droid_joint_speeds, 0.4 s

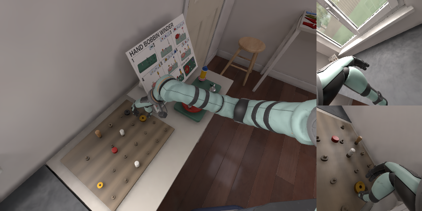R joints 2 39 22 103 60 -87 35, 423 -518 50, 0 0 -100, 95 -31 0, 36, tips 13 15 104, 20 64 105, 5 64 105. L joints 68 -16 26 107 42 -162 56, 537 159 319, 0 0 -100, -100 0 0, 81, tips 13 10 103, 18 -89 104, 3 -90 105. Torso joints 265. Base. Camera 402 -136 612, -7 -60 -79, -100 8 3

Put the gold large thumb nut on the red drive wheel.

[-0.03, -0.09, -0.06, -0.13, -0.15, 0.23, -0.15, 0.55, 0.000, 0.000, 0.000, 0.000, 0.000, 0.000, 0.000, 0.000, 0.000, 0.00, 0.00, 0.00, 0.00, 0.00, 0.00, 0.00, 0.00, 0.000, 0.000, 0.000, 0.000, 0.000, 0.000, 0.000, 0.000, 0.000, 0.000, 0.000, 0.000, 0.000]
